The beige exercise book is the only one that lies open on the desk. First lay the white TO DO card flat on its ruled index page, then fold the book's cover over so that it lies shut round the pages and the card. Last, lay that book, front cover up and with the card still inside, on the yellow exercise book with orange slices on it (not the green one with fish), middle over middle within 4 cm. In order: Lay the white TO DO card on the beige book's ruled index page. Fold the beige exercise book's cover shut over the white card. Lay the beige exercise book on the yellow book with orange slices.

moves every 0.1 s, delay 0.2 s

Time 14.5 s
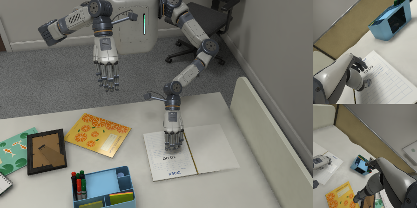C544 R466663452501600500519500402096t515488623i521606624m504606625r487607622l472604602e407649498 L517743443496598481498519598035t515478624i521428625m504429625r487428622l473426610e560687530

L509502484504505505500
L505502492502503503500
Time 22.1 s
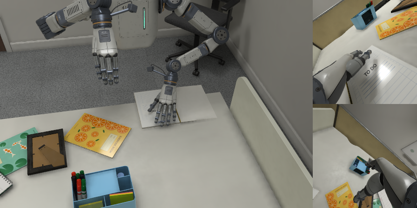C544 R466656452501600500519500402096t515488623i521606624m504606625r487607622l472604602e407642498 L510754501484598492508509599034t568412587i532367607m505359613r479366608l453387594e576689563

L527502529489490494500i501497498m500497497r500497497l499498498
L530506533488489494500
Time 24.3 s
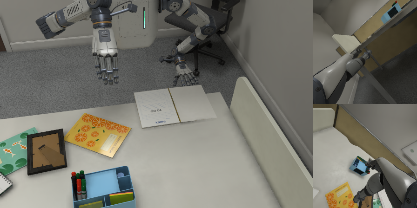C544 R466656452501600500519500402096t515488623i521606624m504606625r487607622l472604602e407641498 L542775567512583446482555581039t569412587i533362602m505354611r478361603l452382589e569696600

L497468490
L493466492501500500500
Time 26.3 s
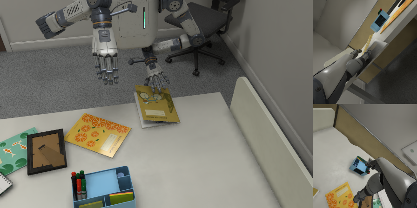C544 R466656452501600500519500402096t515488623i521606624m504606625r487607622l472604602e407641498 L505756542530583453495551586039t569412587i533362602m505354611r478361603l452382589e554710595

L506504530492501504500e503494511
L507503524493501503500e503494511
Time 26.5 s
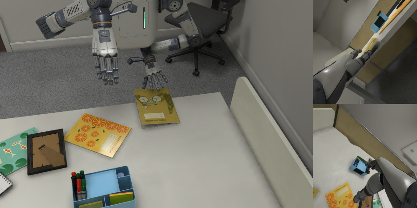C544 R466656452501600500519500402096t515488623i521606624m504606625r487607622l472604602e407642498 L503757548530581450495553584039t569412587i533362602m505354611r478361603l452382589e553710597

L506502515496501502500e502495509
Le501497505
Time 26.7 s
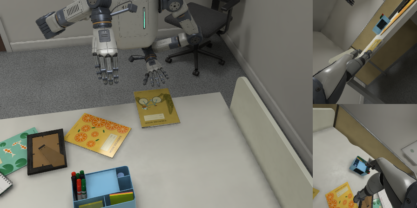C544 R466656452501600500519500402096t515488623i521606624m504606625r487607622l472604602e407641498 L504758554527579445494558581039t569412587i533362602m505354611r478361603l452382589e553709600

hold
L500500500500500500500
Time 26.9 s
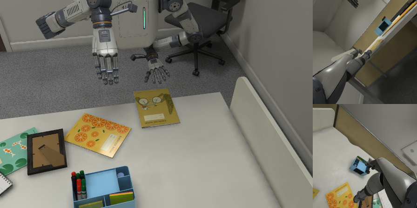C544 R466656452501600500519500402096t515488623i521606624m504606625r487607622l472604602e407641498 L506758558525577442494561579039t569412587i533362602m505354611r478361603l452382589e554708602

L500500500
hold
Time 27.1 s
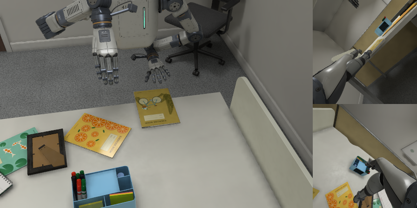C544 R466656452501600500519500402096t515488623i521606624m504606625r487607622l472604602e407641498 L506759558525577442493561579039t569412587i533362602m505354611r478361603l452382589e554707602

Lt502503502i499501502
Lt506523514i496508508m500502500r500501501
Lt494555532i492516513m499516509r503509508l504502503
Lt462581535i490523517m499530513r506517513l509503505
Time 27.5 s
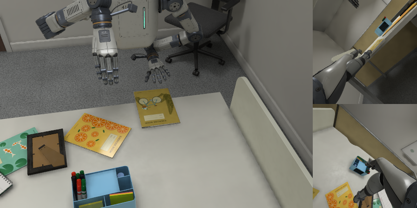C544 R466656452501600500519500402096t515488623i521606624m504606625r487607622l472604602e407641498 L506759558525577442494561579040t569413587i533361602m505354611r478361603l452382589e554707602

Lt446571522i492523513m499532509r508526515l513509510
Li496516508m500519504r506518510l513509509
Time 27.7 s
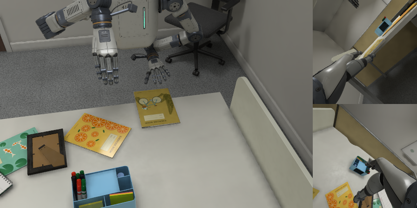C544 R466656452501600500519500402096t515488623i521606624m504606625r487607622l472604602e407641498 L506759558525577442494561579056t573436603i529370610m505360616r479363606l453383590e554707602

Lt480523497i499509504m500509501r503513505l510507506
Lt493511497m500504500r501508502l506505503
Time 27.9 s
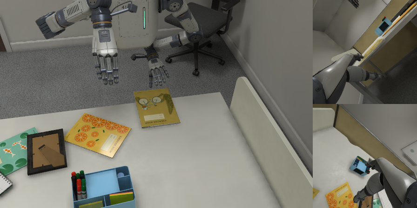C544 R466656452501600500519500402096t515488623i521606624m504606625r487607622l472604602e407641498 L506759558525577442494561579090t540490626i522386620m504384624r484378616l461386595e554707602

Lt494506498i500501501l503503502
Lr500502500
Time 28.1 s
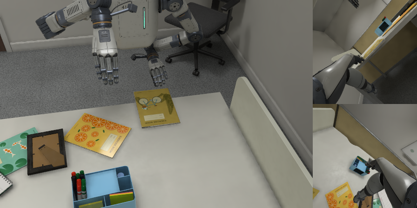C544 R466656452501600500519500402096t515488623i521606624m504606625r487607622l472604602e407641498 L506759558525577442494561579096t521506625i521393623m504391625r487388621l469392600e554707602

Ll501501501
hold
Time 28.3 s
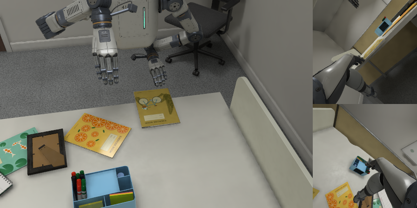C544 R466656452501600500519500402096t515488623i521606624m504606625r487607622l472604602e407641498 L506759558525577442494561579096t518512623i521394624m504394625r487393622l471395602e554707602

L500500499499501501500t500498501i500503501m500502500r500503500l500502501
L501499498497503501500
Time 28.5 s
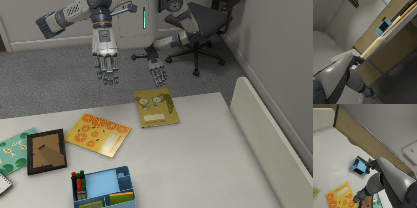C544 R466656452501600500519500402096t515488623i521606624m504606625r487607622l472604602e407641498 L506759558525577442494561579096t515512623i521394624m504394625r487393621l472395602e554707602

L502498497494506502500t500491501i500505501m500506500r500505500l500502501
L503497495492509503500t500495501i500507500m500506500r500505500
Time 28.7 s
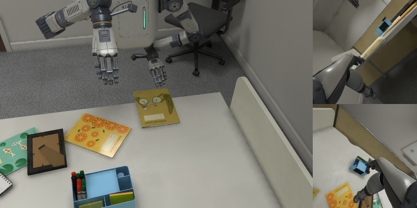C544 R466656452501600500519500402096t515488623i521606624m504606625r487607622l472604602e407641498 L506759558524577441494562578096t515512623i521395624m504394625r487394621l472396603e554707602

L504495493489512504500t500487501i500513500m500513500r500512500l501507504
L505495492488513504500i500506500m500511500r500511500
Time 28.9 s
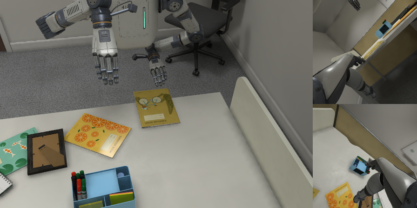C544 R466656452501600500519500402096t515488623i521606624m504606625r487607622l472604602e407641498 L506758557521575437496565576096t515509624i521398625m504397625r487397621l472398603e555707601

L505495492488513505500i500512500m500512500r500512500l500506503
L505495491488514505500i500505500m500505500r500505500l500508503
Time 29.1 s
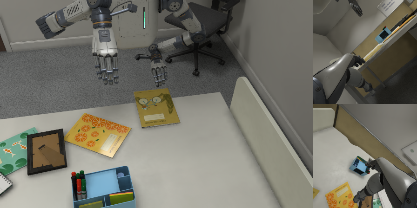C544 R466656452501600500519500402096t515488623i521606624m504606625r487607622l472604602e407641498 L507757555513570430500571571085t515504624i521405625m504403625r487402622l472400604e558706599

L505495491488514505500t500498498i500511500m500512500r500512500l500509502
L505496491488513505500t500493499i500511500m500512500r500512500l500510501
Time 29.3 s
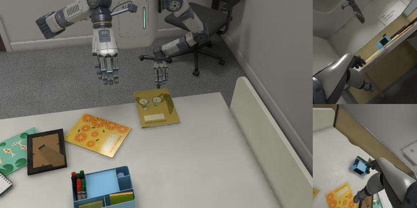C544 R466656452501600500519500402096t515488623i521606624m504606625r487607622l472604602e407641498 L507756553503564423504577564070t515496626i521410626m504411625r488410621l472404607e561704597

L505496488488513504500t500490500i500512500m500512500r500512500l500513500
L506497484488512504500t500489500i500505500m500505500r500505500l500513500
